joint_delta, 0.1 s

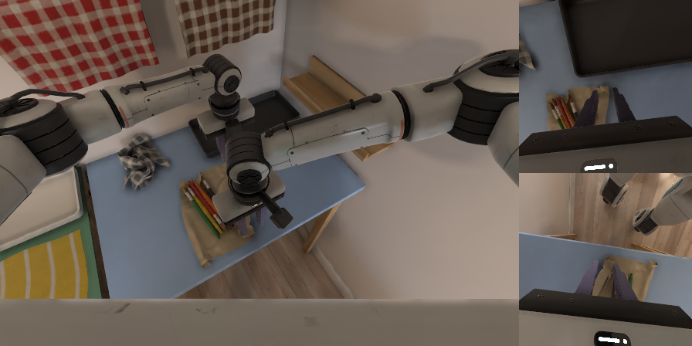R joints 85 8 -109 102 80 -72 66, 346 19 52, 0 0 -100, -50 87 1, 35. L joints 73 12 -86 61 72 -82 -101, 565 83 51, 5 3 -100, 49 -87 0, 34. Torso joints 376. Base. Head 0 56. Camera 141 0 573, 56 0 -83, 0 -100 0

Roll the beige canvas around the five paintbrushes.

R500498500498501500500500 L499503499507499500504500 B500500500
